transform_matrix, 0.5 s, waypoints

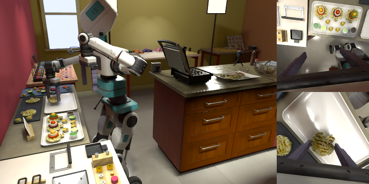R 417 -183 49, 0 0 -100, -49 87 0, 91. L 330 339 277, 0 0 -100, 0 -100 0, 128. Base. Camera 749 1414 648, -54 -77 -34, -82 57 0
right matrix: -0.869 -0.495 0.000 0.417 -0.495 0.869 -0.005 -0.183 0.002 -0.004 -1.000 0.049; gripper: 0.091
left matrix: 1.000 0.001 0.000 0.330 0.001 -1.000 -0.001 0.339 0.000 0.001 -1.000 0.277; gripper: 0.128
base: 0.000 0.000 0.000

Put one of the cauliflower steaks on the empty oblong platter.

right matrix: -0.872 -0.490 -0.007 0.416 -0.490 0.872 -0.002 -0.183 0.007 0.002 -1.000 0.037; gripper: 0.090
left matrix: 1.000 0.001 0.000 0.330 0.001 -1.000 0.000 0.339 0.000 0.000 -1.000 0.277
